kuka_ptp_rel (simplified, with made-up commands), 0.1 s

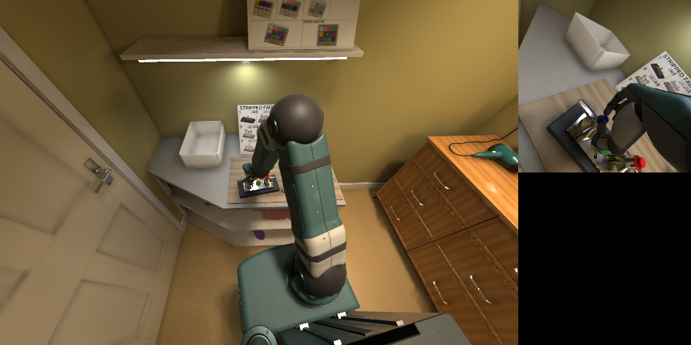R joints -10 31 127 -16 0, 535 99 106, 0 0 -100, 99 17 0, 10, tips 17 29 106, 18 64 108, 6 44 67. Torso joints 655. Base. Head -12 52. Camera 14 157 821, 61 -13 -78, -21 -98 0

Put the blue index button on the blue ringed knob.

PTP_REL {A1 0.01, A2 -0.74, A3 0.10, A4 0.75, A5 -0.35}
GRIP(9.9)
SET_middle({middle_x 0.0, middle_y -0.4, middle_z 1.2})
